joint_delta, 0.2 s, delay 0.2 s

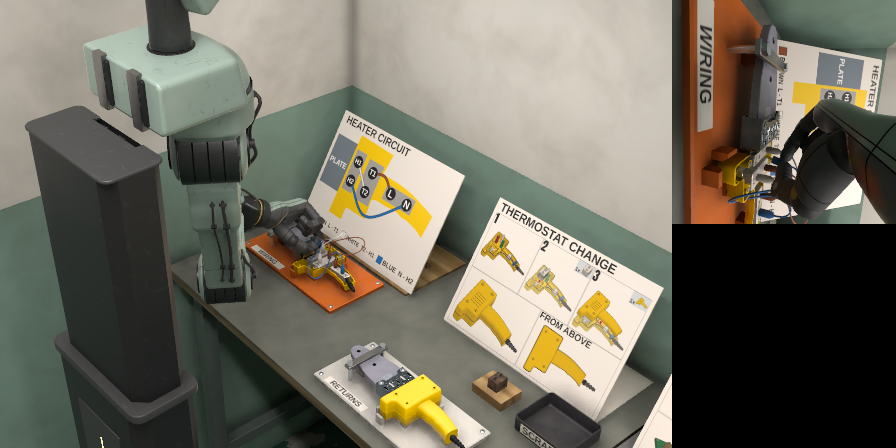R joints -54 19 69 -62 -73 21, 572 314 77, 38 -69 -61, 89 45 4, 0, tips 23 45 129, 25 66 131, 8 55 75, -14 52 67. Torso joints 739. Camera -674 -1139 1396, 56 62 -55, 74 -67 -1

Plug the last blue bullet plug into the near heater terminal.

R470540373391472559501t500507497i502492495m500500500r500500500
